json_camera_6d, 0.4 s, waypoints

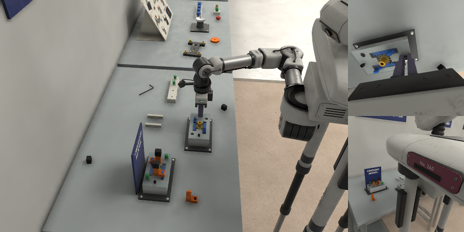R 113 -13 1386, 1 77 64, 9 -64 76, 9. Base. Camera 952, 0 -76 -64
{"arm": {"position": [0.113, -0.013, 1.386], "rotation": [-0.996, -0.051, 0.079, 0.093, -0.640, 0.763], "gripper": 0.009}, "base": [0.000, 0.000, 0.000]}

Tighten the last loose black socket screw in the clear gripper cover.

{"arm": {"position": [0.112, -0.013, 1.387], "rotation": [-0.517, -0.550, 0.656, 0.856, -0.335, 0.393], "gripper": 0.000}, "base": [0.000, 0.000, 0.000]}
